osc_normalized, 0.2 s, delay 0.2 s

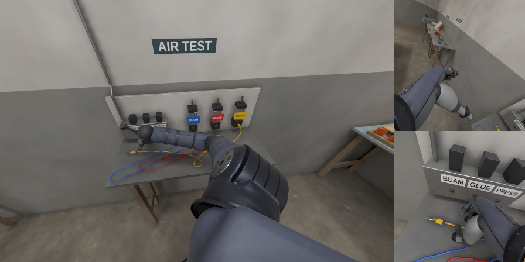R 614 -397 59, 35 26 -90, 45 -89 -8, 13, tips 17 27 106, 17 67 108, 6 43 74, -10 40 67, -21 39 60. L 552 77 358, 48 -72 -50, -84 -54 -2, 96, tips 15 12 123, 21 -106 124, 4 -106 125, -13 -107 122, -28 -104 102. Base. Head -63 40. Camera 90 -76 609, 35 -68 -64, -89 -46 0

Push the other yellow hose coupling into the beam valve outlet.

[0.030, 0.017, -0.097, -0.038, 0.003, 0.060, 0.74, 0.000, 0.000, 0.000, 0.000, 0.000, 0.000, 0.000, 0.000, 0.000, 0.000, 0.000, 0.000, 0.000, 0.000, 0.000, 0.000, 0.000, 0.000, 0.000, 0.000, 0.000, -1.00, 0.000, 0.000, 0.000, 0.000, 0.000, 0.000, 0.000, 0.000, 0.000, 0.000, 0.000, 0.000, 0.000, 0.000, 0.000, 0.000, 0.000, 0.000, 0.000, 0.000]
